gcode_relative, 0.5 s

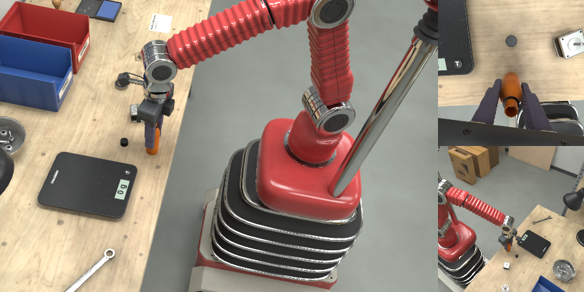R 499 192 55, 1 0 -100, -20 -98 -1, 35. Camera 357 1009 1039, -3 -65 -76, -98 -13 15

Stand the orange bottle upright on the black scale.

G91 G1 X2.8 Y3.5 Z32.9 A0.0 B0.0 C0.0 S30.5
